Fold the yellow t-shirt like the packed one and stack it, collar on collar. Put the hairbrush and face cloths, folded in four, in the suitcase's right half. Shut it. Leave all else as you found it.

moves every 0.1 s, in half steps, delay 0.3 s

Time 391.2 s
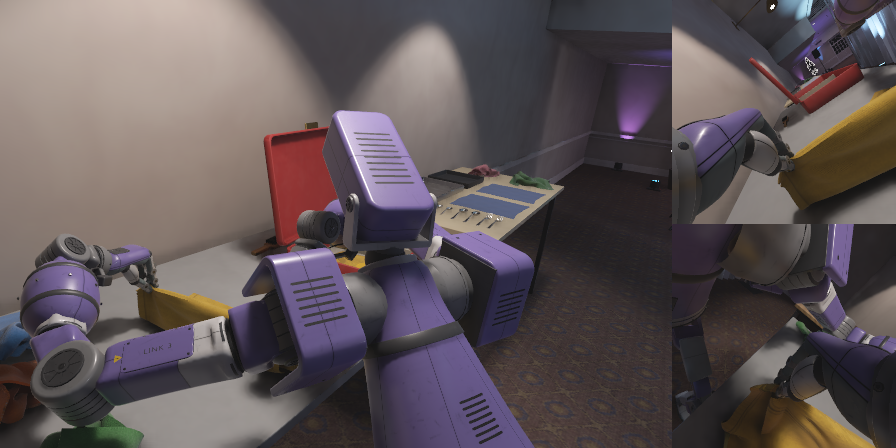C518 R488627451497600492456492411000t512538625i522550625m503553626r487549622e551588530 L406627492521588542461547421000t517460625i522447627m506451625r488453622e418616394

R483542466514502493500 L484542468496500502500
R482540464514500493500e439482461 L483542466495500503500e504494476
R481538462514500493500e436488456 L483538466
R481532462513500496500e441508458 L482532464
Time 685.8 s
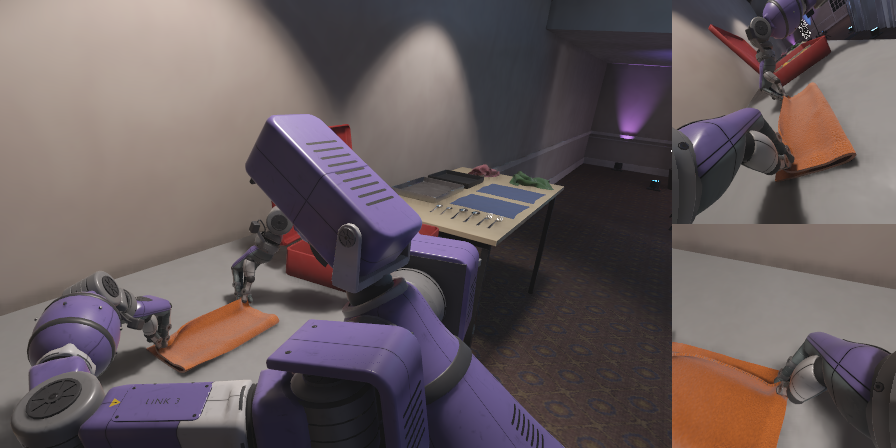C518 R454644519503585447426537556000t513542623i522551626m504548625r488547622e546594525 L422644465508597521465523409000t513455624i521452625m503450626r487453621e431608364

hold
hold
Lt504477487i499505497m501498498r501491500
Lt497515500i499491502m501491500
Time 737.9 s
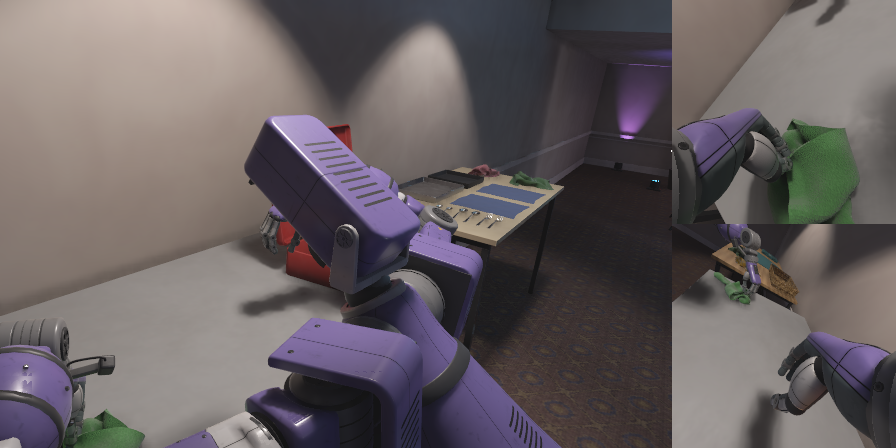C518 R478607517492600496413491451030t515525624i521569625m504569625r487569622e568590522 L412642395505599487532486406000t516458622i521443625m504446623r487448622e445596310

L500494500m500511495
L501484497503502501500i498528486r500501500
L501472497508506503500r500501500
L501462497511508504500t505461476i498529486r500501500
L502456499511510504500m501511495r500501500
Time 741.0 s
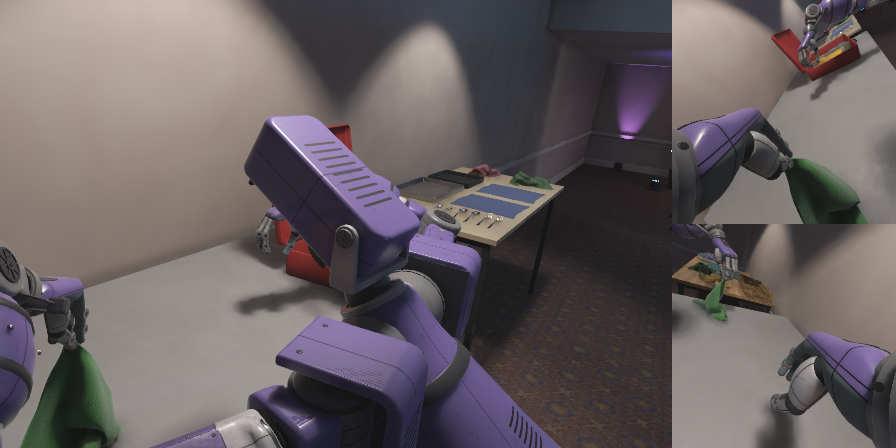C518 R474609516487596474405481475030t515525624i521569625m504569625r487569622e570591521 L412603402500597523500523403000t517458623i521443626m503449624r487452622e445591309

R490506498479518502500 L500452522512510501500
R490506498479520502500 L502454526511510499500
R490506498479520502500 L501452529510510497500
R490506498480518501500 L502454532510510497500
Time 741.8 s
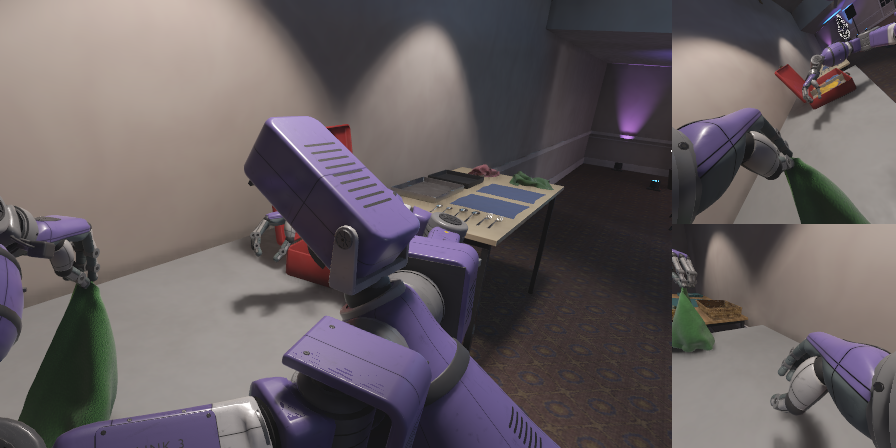C518 R469611515475584451403477509030t515525624i521569625m504569625r487569622e574592519 L413583413506593536486537408000t518457623i521443627m503449623r487452622e438586321

R490506498482516500500 L504460540510510497500
R490506498480518501500 L503462543511510499500
R492506497479518503500 L504466545511508499500e487484542
R492506497479518503500 L505470547510508497500e488484539
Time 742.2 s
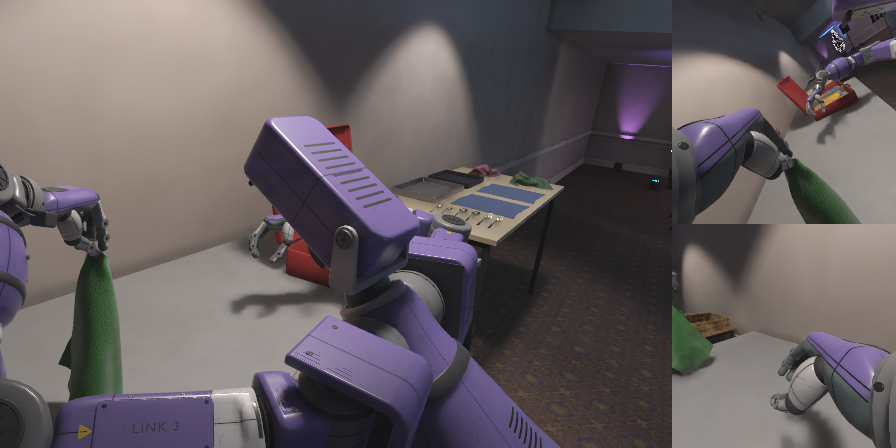C518 R467612514468576444406478524030t515525624i521569625m504569625r487569622e577592519 L414574421510591541481542411000t518457623i521443627m503450623r487452622e434583329

R492506497480520501500 L506474548508510498500
R490506498480518501500 L505480551506508499500
R490506498480518501500 L506482553506508499500i497532484
R492506497480516501500 L505484555505508497500r500501500
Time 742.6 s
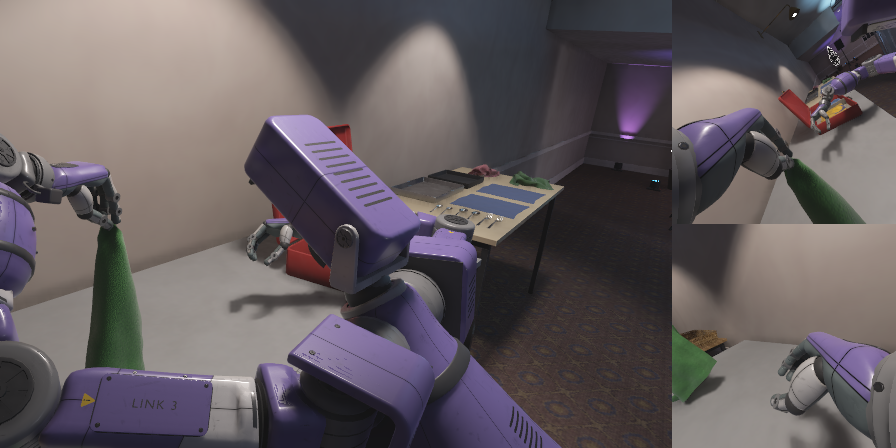C518 R465613513458567438410481540030t515525624i521569625m504569625r487569622e579592518 L415567431514587547476549416000t518457623i521442627m503450623r487452622e432580338

R492506497483516502500 L505486555505508497500
R492506497485516501500 L507486555504506500500
R493506495483516502500 L508488556504506500500
R494504496483516502500 L508490556504506500500e503484552
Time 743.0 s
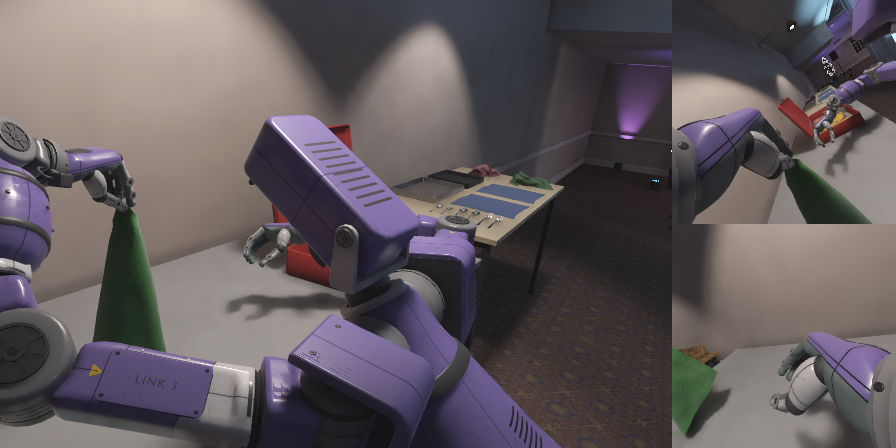C518 R463613513450557435416487553030t515525624i521569625m504569625r487569622e580592517 L416563443519585549471553420000t519457623i522443627m503451623r487452622e430578350

R494506496485514501500 L505492555504506498500e507484550
R494506496487514500500 L505494551504506498500
R495506498487512500500 L506498548504504498500
R496500500489510501500 L505496538504504500500
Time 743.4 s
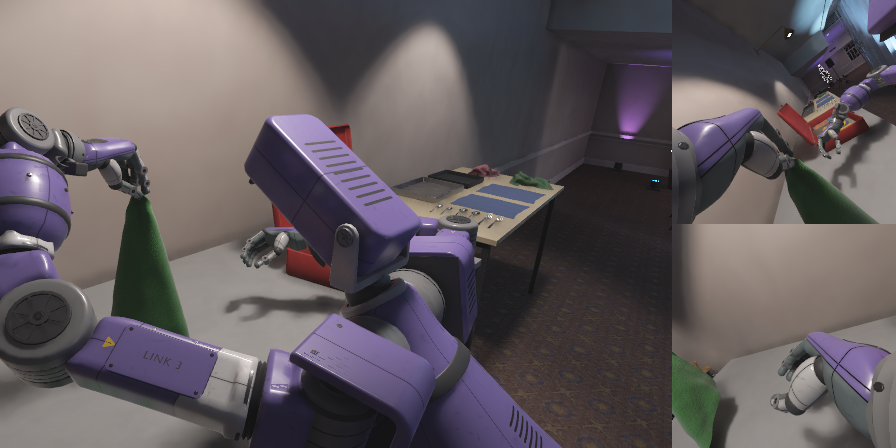C518 R461614512442549435423494564030t515525624i521569625m504569625r487569622e581591517 L418560455521583551468555423000t519457623i522443627m503452622r487453622e430576361

R497500499492506502500 L504498527
L502500513
L500500504
hold
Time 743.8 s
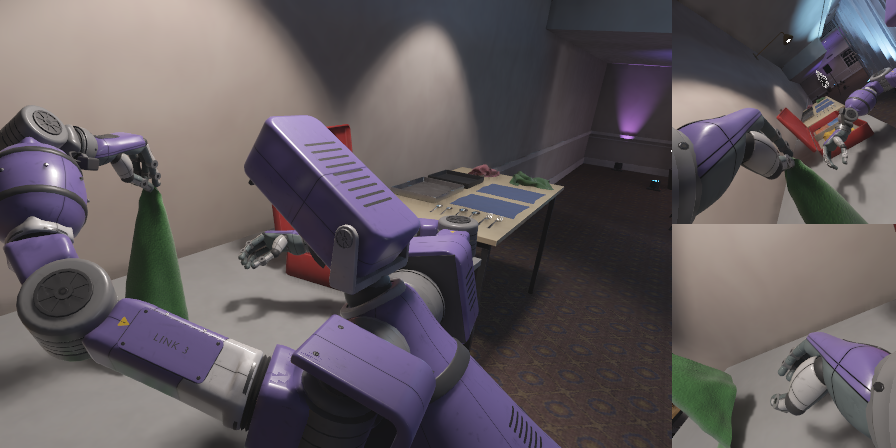C518 R459615511437543436429499570030t515525624i521569625m504569625r487569622e581591516 L419559464524582552466557426000t519457623i522442627m503452622r487453622e431574371

hold
hold
hold
hold
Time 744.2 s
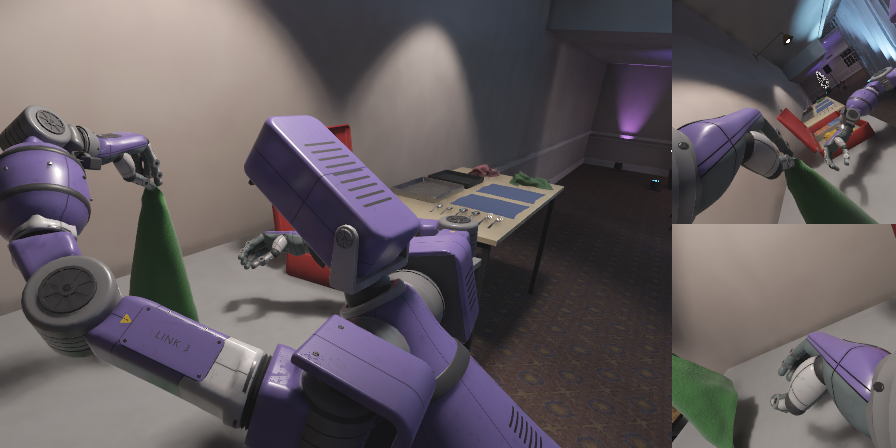C518 R459615511436542436429500570030t515525624i521569625m504569625r487569622e582591516 L419559465524582552465557426000t519457623i522442627m503452622r487453622e432574373

hold
hold
hold
hold
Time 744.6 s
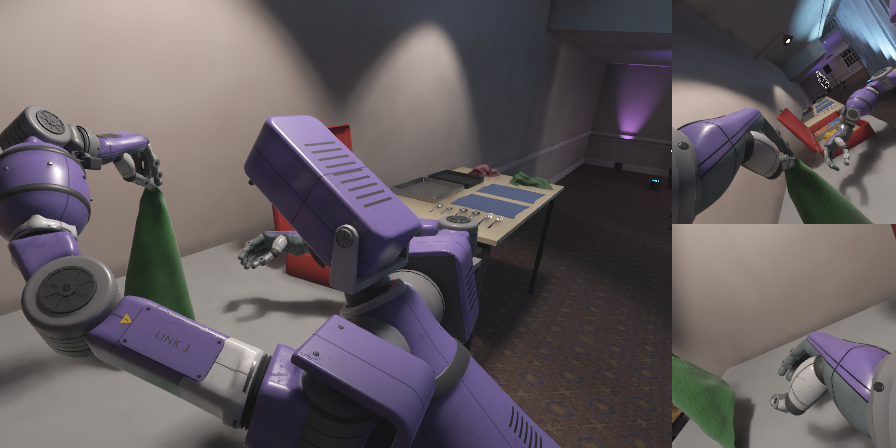C518 R459615511436542436429500570030t515525624i521569625m504569625r487569622e582591516 L419559465524582552466557426000t519457623i522442627m503452622r487453622e432574373

hold
hold
hold
hold
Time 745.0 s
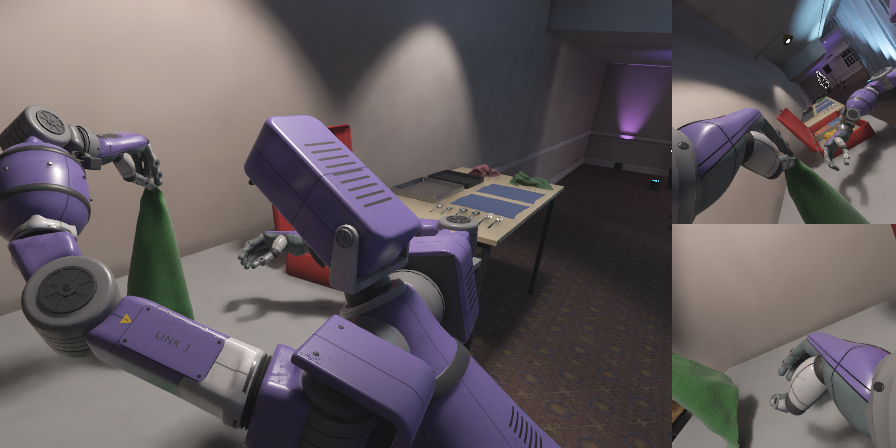C518 R459615511436542436429500570030t515525624i521569625m504569625r487569622e582591516 L419560465524582552466557426000t519457623i522442627m503452622r487453622e432574373

hold
hold
hold
hold
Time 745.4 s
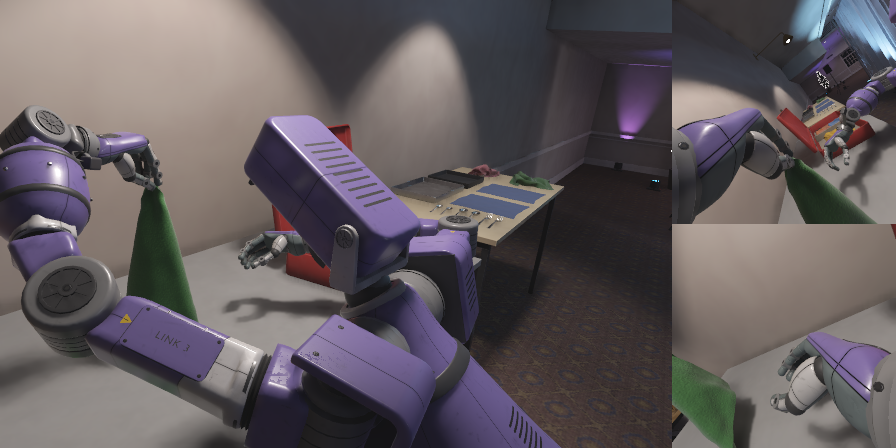C518 R459615511436542436429500570030t515525624i521569625m504569625r487569622e582591516 L419560465524582552466557426000t519457623i522442627m503452622r487453622e432574373

hold
hold
hold
hold
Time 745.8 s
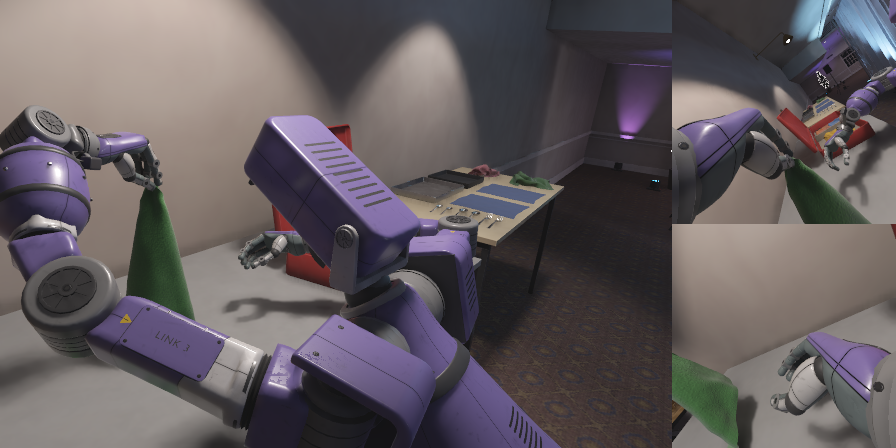C518 R459615511436542436429500570030t515525624i521569625m504569625r487569622e582591516 L419560465524582552466557426000t519457623i522442627m503452622r487453622e432574373

hold
hold
hold
hold
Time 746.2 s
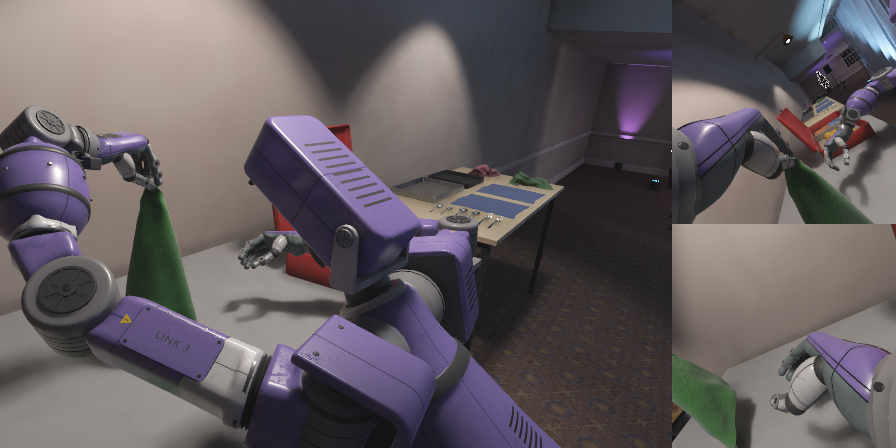C518 R459615511436542436429500570030t515525624i521569625m504569625r487569622e582591516 L419560465524582552466557426000t519457623i522442627m503452622r487453622e432574373

hold
hold
hold
hold
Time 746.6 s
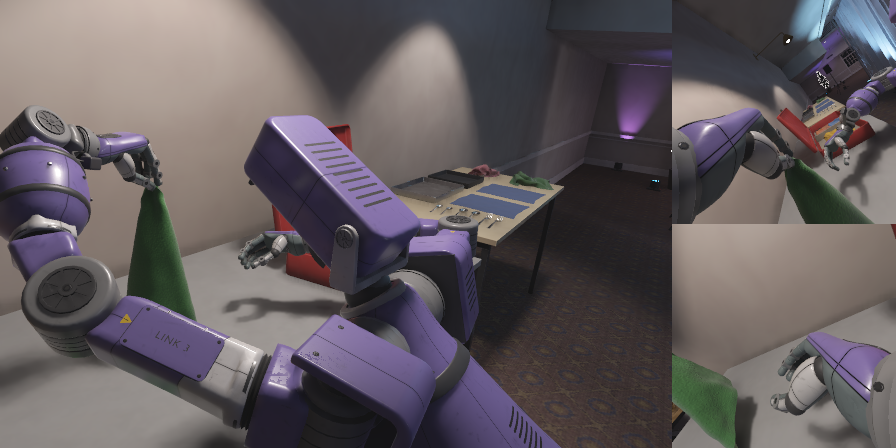C518 R459615511436542436429500570030t515525624i521569625m504569625r487569622e582591516 L419560465524582552466557426000t519457623i522442627m503452622r487453622e432574373

hold
hold
hold
hold
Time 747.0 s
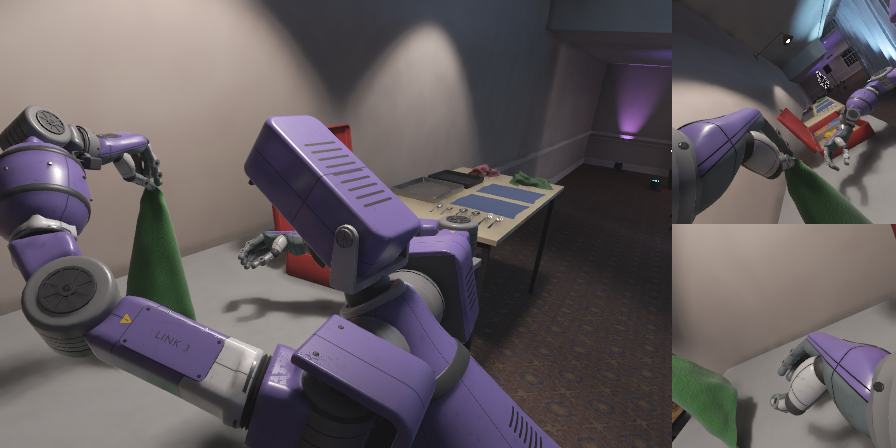C518 R459615511436542436429500570030t515525624i521569625m504569625r487569622e582591516 L419560465524582552466557426000t519457623i522442627m503452622r487453622e432574373

R495500498500496500500 L504500498500504500500
R488500499500490500500 L506498495500508500500
R481498498500484500500 L510496493500512500500
R476498496500480500500 L515494490500514500500
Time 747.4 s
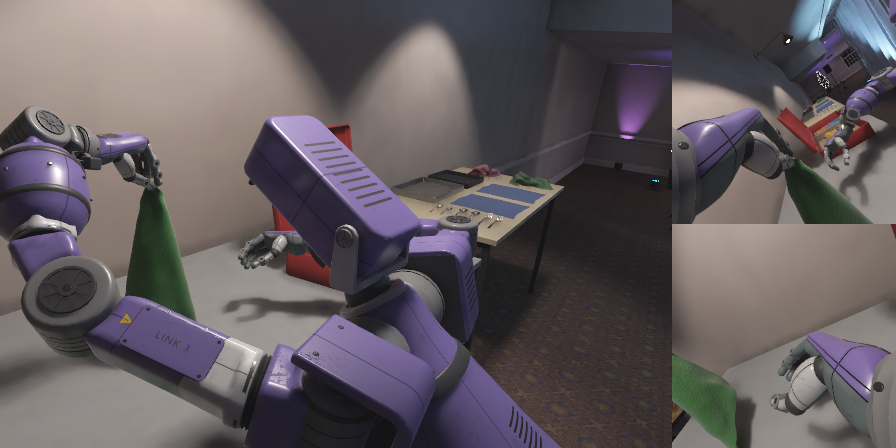C518 R459615511436542435429500570030t515525624i521569625m504569625r487569622e582591516 L419560465524582552465557426000t519457623i522442627m503452622r487453622e432574373

R475498494500478500500 L517494489500514500500
R474498493500478500500 L516496488500514500500
R474496493500478500500 L516496488500514500500
R475496490500478500500 L516496488499516498500
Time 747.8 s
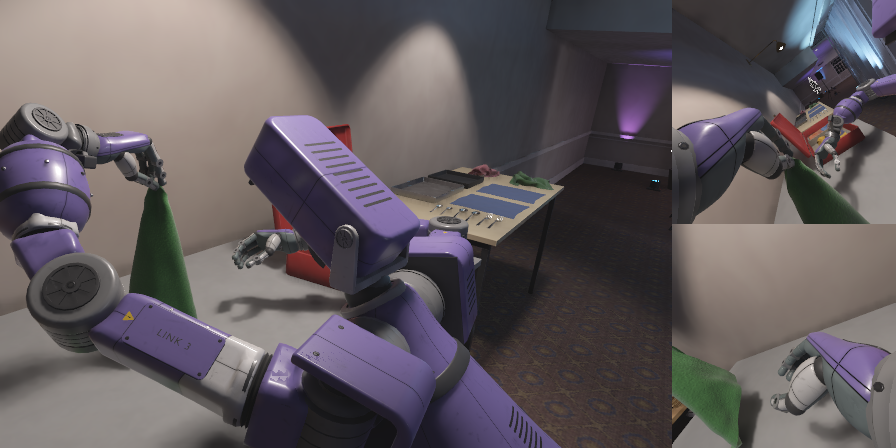C518 R455615511445542428421500561030t515525624i521569625m504569625r487569622e576593519 L422559463528582550459557429000t519457623i522442627m504452622r487453622e432573375

R477498489500478500500 L515498490499516498500
R478498486500478500500 L517498489500516500500
R480500486500478500500e455502509 L516498488500514500500
R480500483500478500500 L518498487500514500500
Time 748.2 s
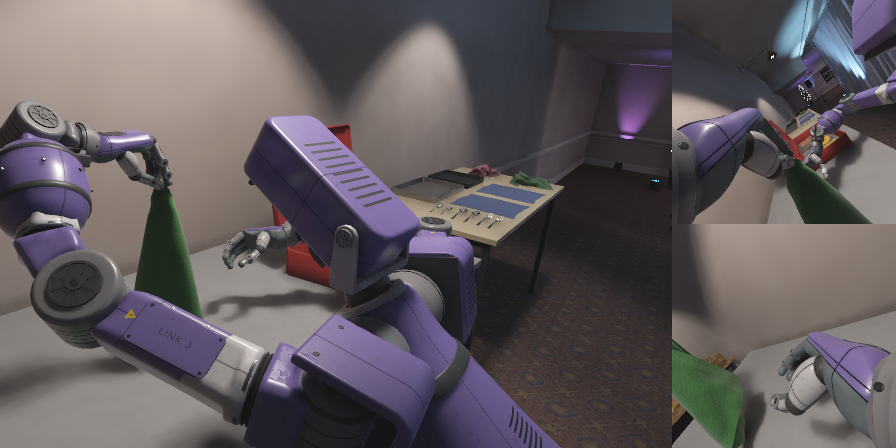C518 R451614508457542420412500547030t515525624i521569625m504569625r487569622e567595522 L425558460534582546452558434000t519457623i522442627m504453622r487453622e433573376

R480500481500478500500 L519500489500514500500m501506497
R481500480500480500500 L519500489500514500500
R480500478500480500500 L519500489500514500500
R480500478500478500500 L518500487498516501500t503460474
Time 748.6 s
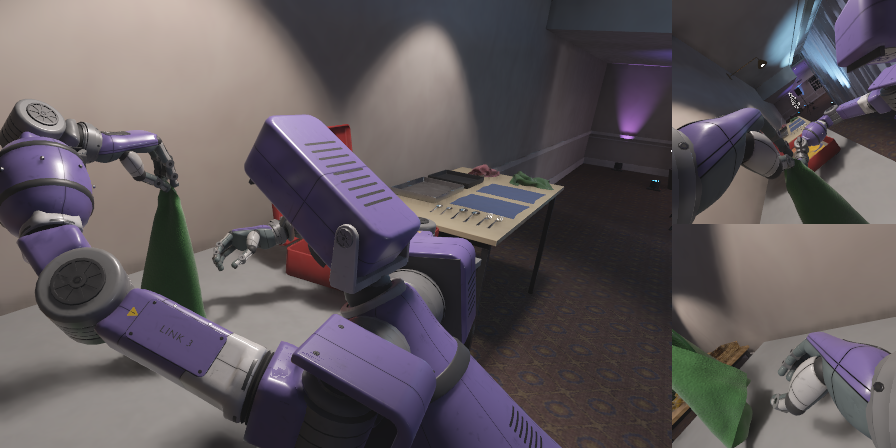C518 R447614505471542414405500532030t515525624i521569625m504569625r487569622e558596523 L429557458539582543445558439000t519457623i522442627m504453622r487453622e433573378

R479500475500478500500 L518500487498516501500
R479500475500478500500 L519500489500514500500
R479500475500478500500 L521500488500514500500m501506497e500498500
R478498473500478500500e445516493 L520500486500516500500e500496500
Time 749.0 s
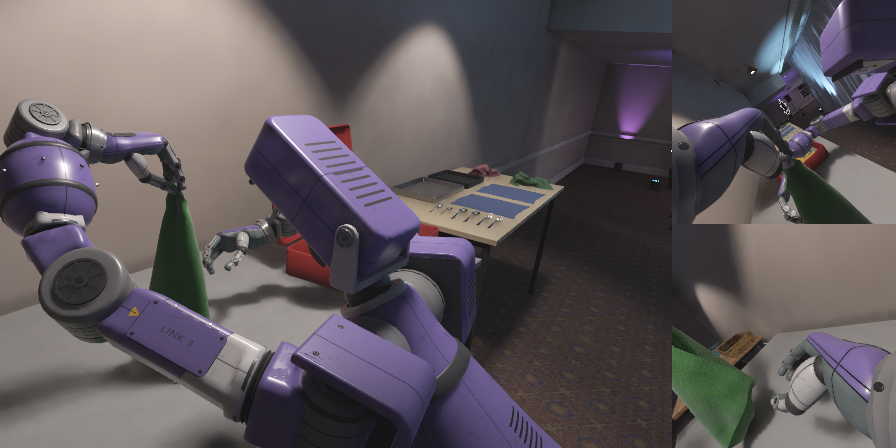C518 R443614500485542411401500517030t515525624i521569625m504569625r487569622e548598524 L433558455543582538439557445000t519457623i522442627m504454622r487453622e433573379

R477500471500478500500e444522490 L520498486500516500500t503459474i496535483m502507497
R477502471500478500500e443518488 L518500487500514500500
R478500473500480500500e445514487 L519500489500514500500t503458473m501507496
R480498474500482500500e448516485 L519500489499512498500i496535482
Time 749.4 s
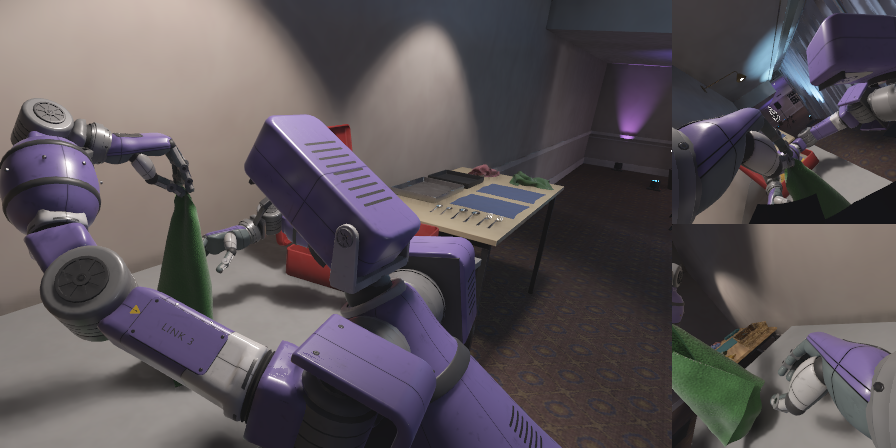C518 R439613494500542409400500500030t515525624i521569625m504569625r487569622e537600523 L438558452546582534433557452000t519456623i522442627m503455621r487453622e433573379

R485500478500486500500 L515500490499510498500
R488500486500490500500 L510500493500506500500t503457472m499509495
R494500492
R498500496500498500500
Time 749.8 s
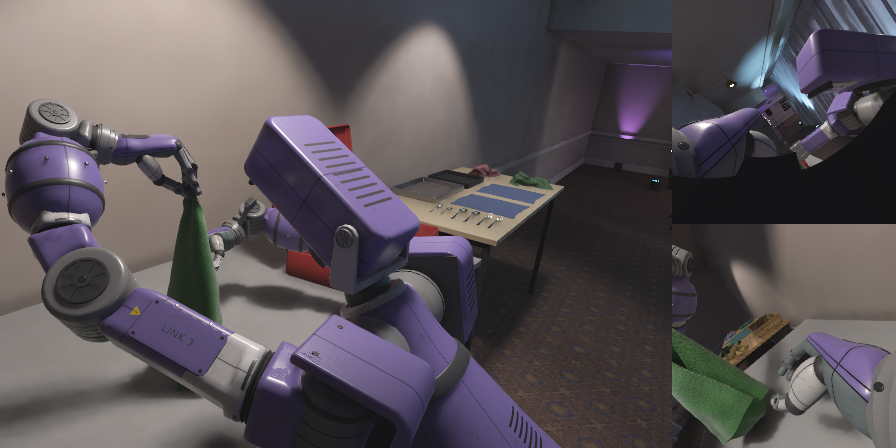C518 R435614489513542410401500486030t515525624i521569625m504569625r487569622e526604520 L442558449550582529430558459000t520457624i522442628m506454623r487453622e433573380

R500500500 Li496536482
hold
hold
hold
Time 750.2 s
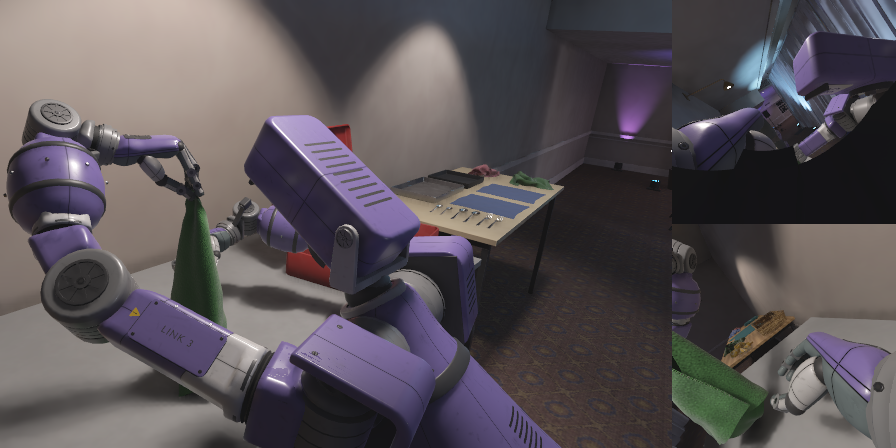C518 R434614487516542411402500482030t515525624i521569625m504569625r487569622e522604519 L443558449550582528429557460000t520456624i522442628m505455623r487453622e433574380

Lt503456471
hold
hold
Lm500508495
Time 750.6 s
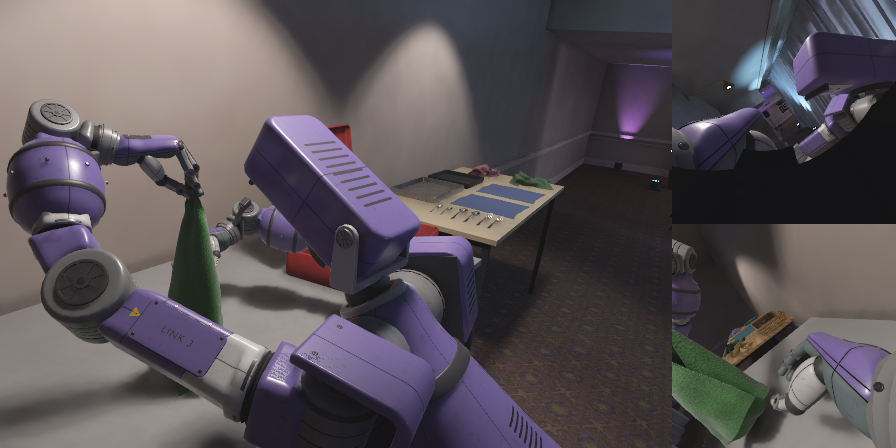C518 R434614487516542411402500482030t515525624i521569625m504569625r487569622e522604519 L443558449550582528429558460000t520457624i522443628m505455623r487453622e433574380

hold
hold
hold
hold
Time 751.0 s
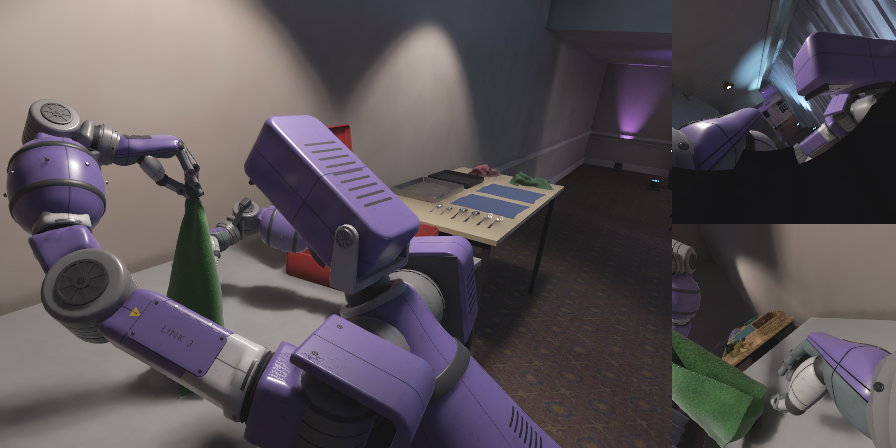C518 R434614487516542411402500483030t515525624i521569625m504569625r487569622e522604519 L443558449550582528429558460000t520456624i522442628m505455623r487453622e433574380

hold
hold
hold
hold
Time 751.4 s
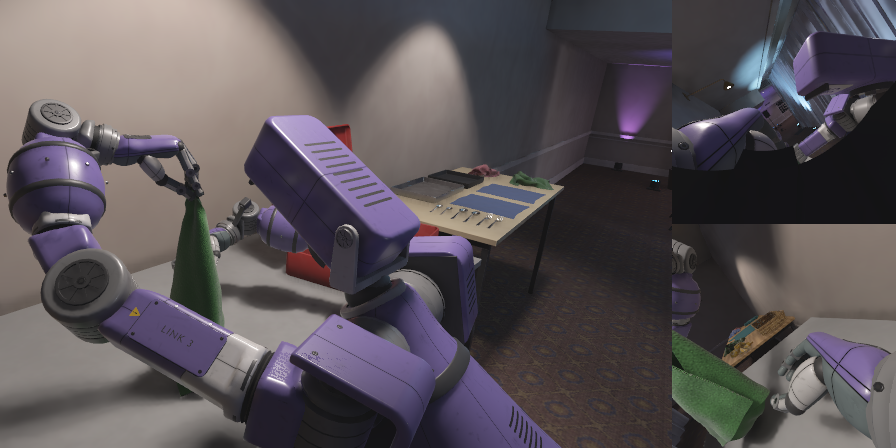C518 R434614487516542411402500483030t515525624i521569625m504569625r487569622e522604519 L443558449550582528429558460000t520456624i522442628m505455623r487453622e433574380

hold
hold
hold
hold
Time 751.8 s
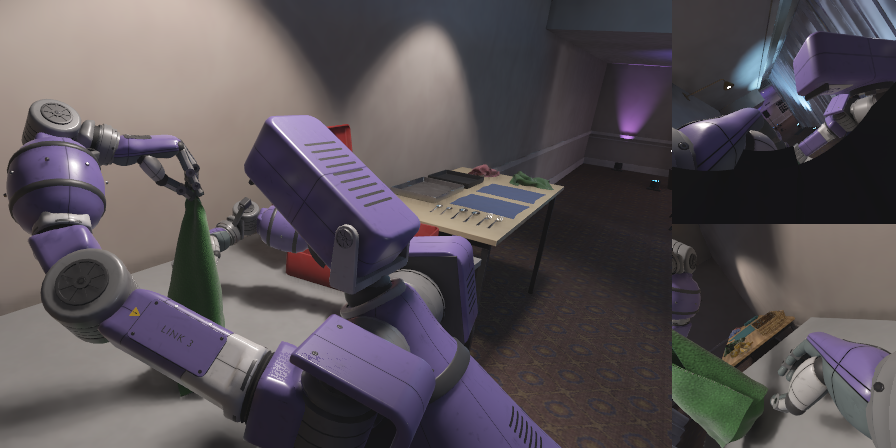C518 R434614487516542411402500483030t515525624i521569625m504569625r487569622e522604519 L443558449550582528429558460000t520456624i522442628m505455623r487453622e433574380

hold
hold
hold
hold
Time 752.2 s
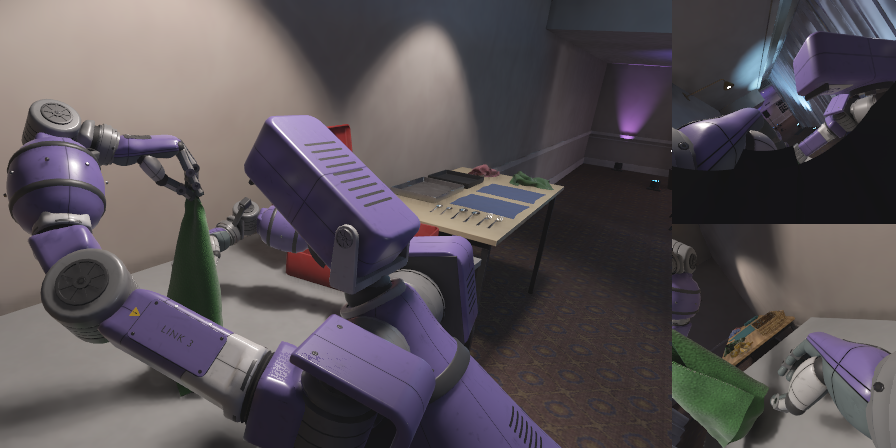C518 R434614487516542411402500483030t515525624i521569625m504569625r487569622e522604519 L443558449550582528429558460000t520456624i522442628m505455623r487453622e433574380

hold
hold
hold
hold
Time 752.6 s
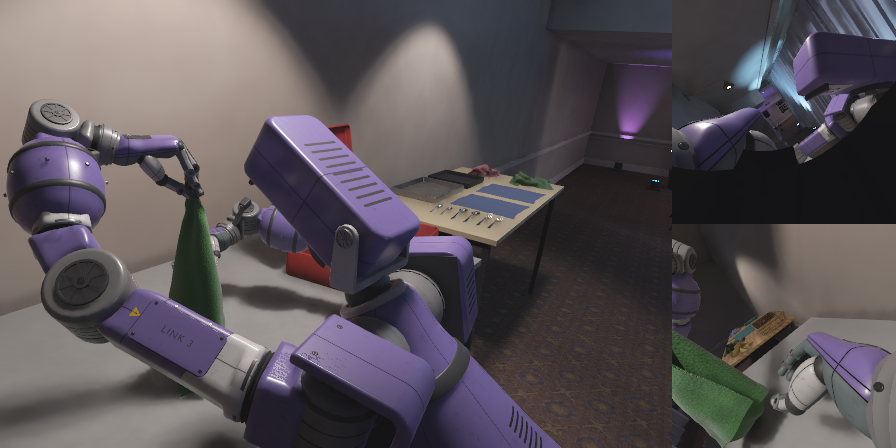C518 R434614487516542411402500483030t515525624i521569625m504569625r487569622e522604519 L443558449550582528429558460000t520456624i522442628m505455623r487453622e433574380

hold
hold
hold
hold
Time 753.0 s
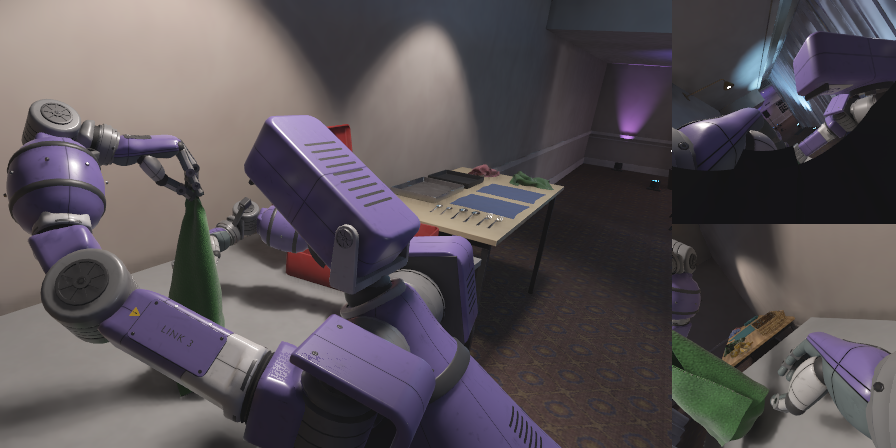C518 R434614487516542411402500483030t515525624i521569625m504569625r487569622e522604519 L443558449550582528429558460000t520456624i522442628m505455623r487453622e433574380

hold
hold
hold
hold
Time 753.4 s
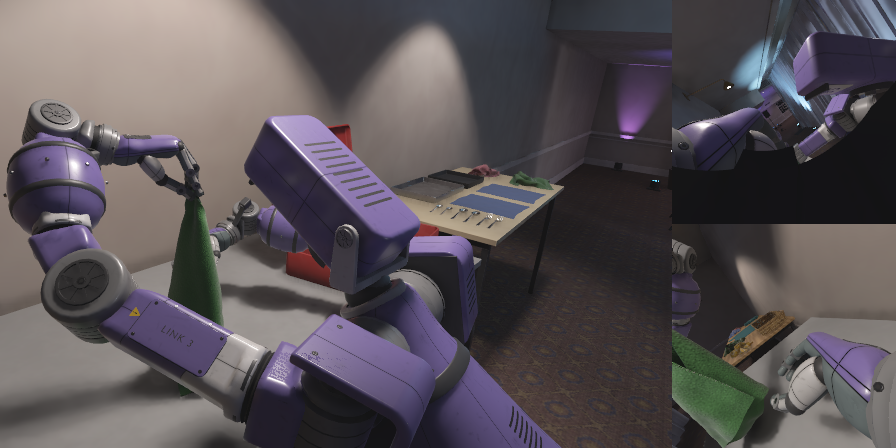C518 R434614487516542411402500483030t515525624i521569625m504569625r487569622e522604519 L443558449550582528429558460000t520456624i522442628m505455623r487453622e433574380

hold
hold
hold
hold
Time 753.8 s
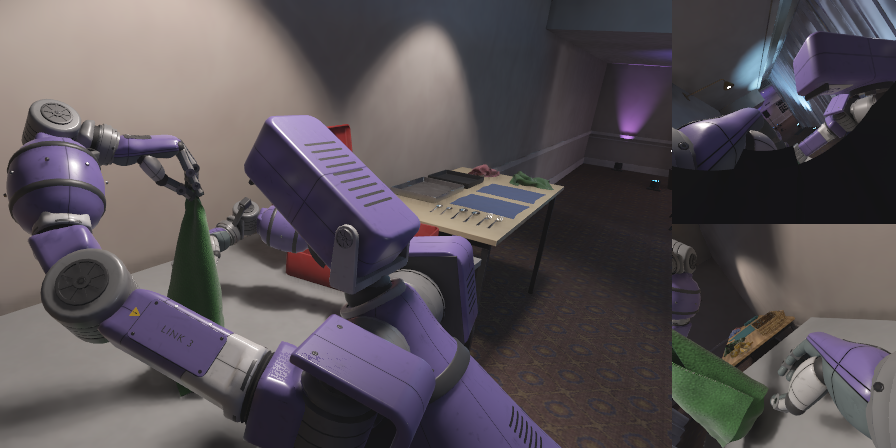C518 R434614487516542411402500483030t515525624i521569625m504569625r487569622e522604519 L443558449550582528429558460000t520456624i522442628m505455623r487453622e433574380

hold
hold
R495500494503494501500
R491500487505486502500
R488500479505478502500
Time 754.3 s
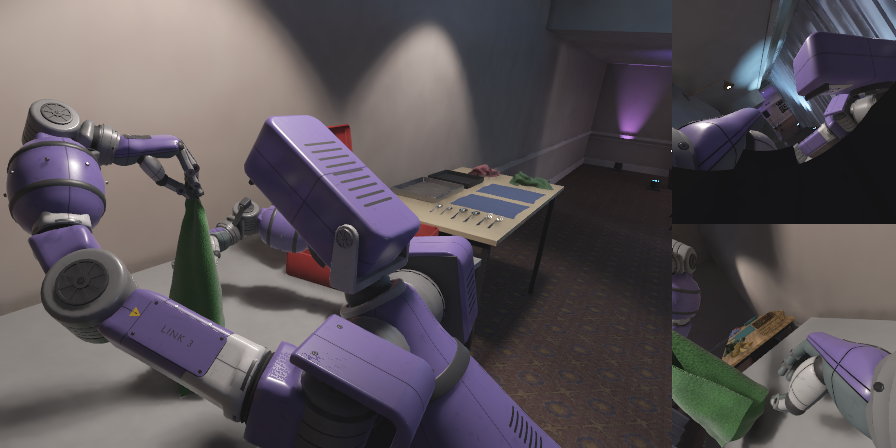C518 R434614487516542411402500483030t515525624i521569625m504569625r487569622e522604519 L443558449550582528429558460000t520456624i522442628m505455623r487453622e433574380

R487502473505474502500
R488502470508472503500
R490502471508472503500
R493502472508472503500
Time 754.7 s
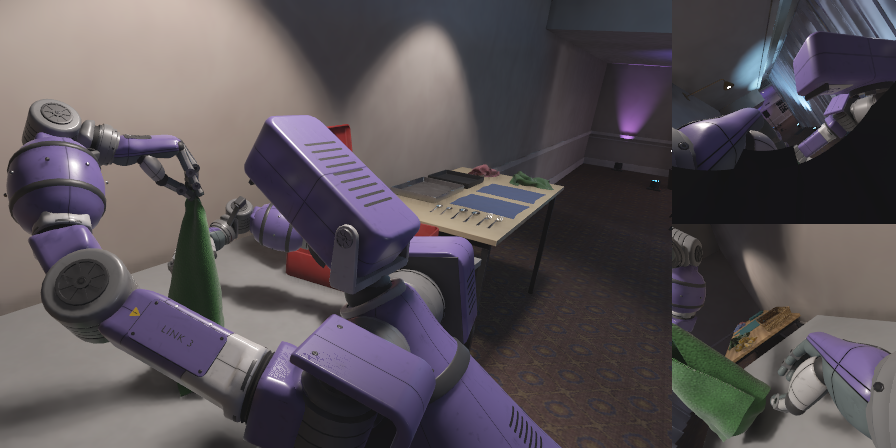C518 R433614485523544414404500474030t515525624i521569625m504569625r487569622e516604517 L443558449550582528429557460000t520456624i522442628m505455623r487453622e433574380

R496502473509470505500
R500504473507470505500
R504504471506472504500
R508506471506474504500
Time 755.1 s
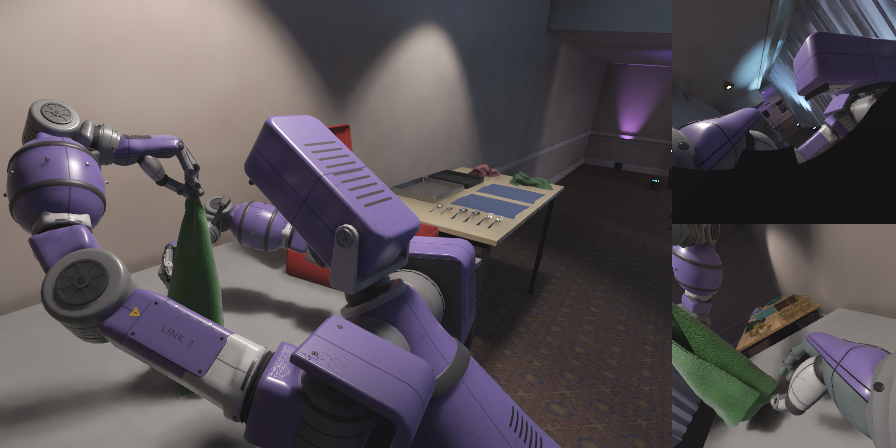C518 R432614479539549422411500455030t515525624i521569625m504569625r487569622e504602511 L443558449550582528429557460000t520456624i522442628m505455623r487453622e433574380

R509506473507476505500
R508504480504480505500
R506502486504486503500
hold
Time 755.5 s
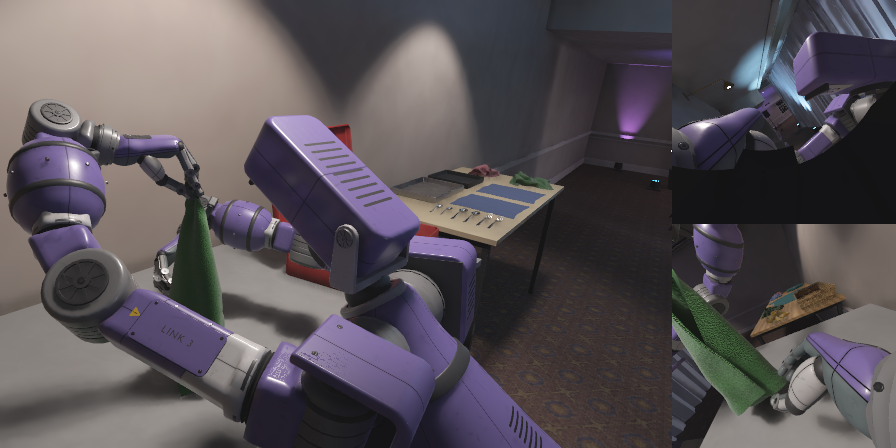C518 R433615474553554435422500437030t515525624i521569625m504569625r487569622e495600504 L443558449550582528429557460000t520456624i522442628m505455623r487453622e433574380

hold
hold
R500500500
R502500499
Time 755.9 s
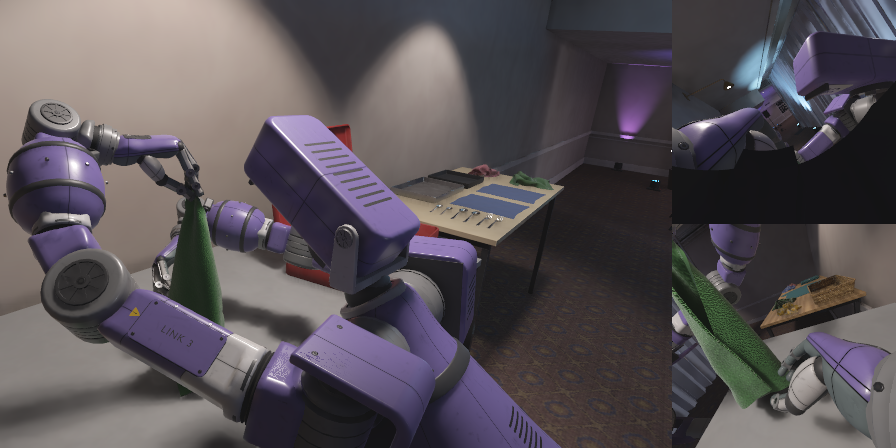C518 R434616471558558442429500429030t515525624i521569625m504569625r487569622e493599502 L443558449550582528429558460000t520456624i522442628m505455623r487453622e433574380

R506500495e509498509
R512500488e517500516
R519500484
R522502480
R521500483
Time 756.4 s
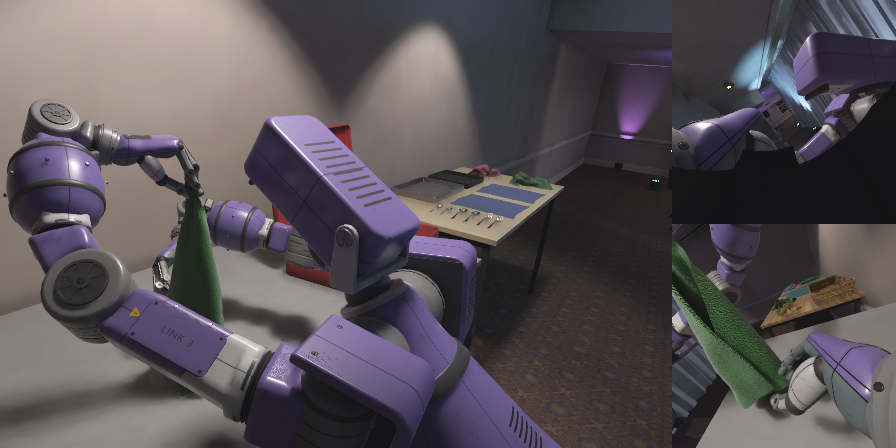C518 R435616471558557442429500429030t515525624i521569625m504569625r487569622e494599503 L443558449550582528429558460000t520456624i522442628m505455623r487453622e433574380

R520502486
R514502488
R510500493
hold
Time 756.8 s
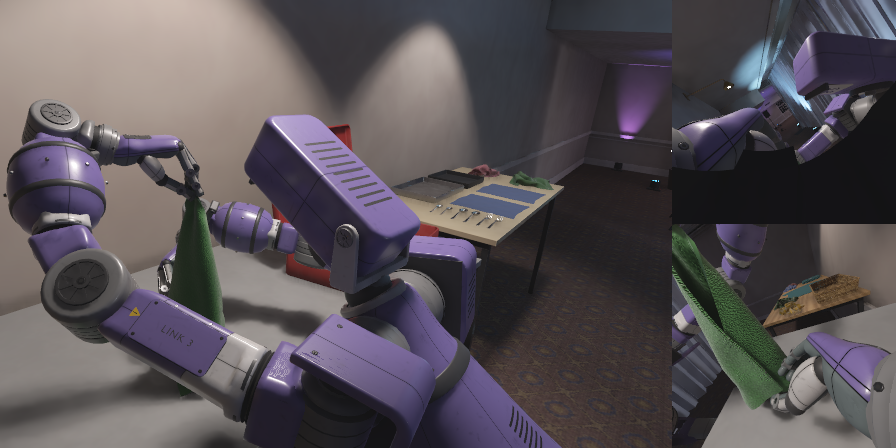C518 R439616467558558442429500429030t515525624i521569625m504569625r487569622e499601507 L443558449550582528429558460000t520456624i522442628m505455623r487453622e433574380

R502500499
hold
hold
hold
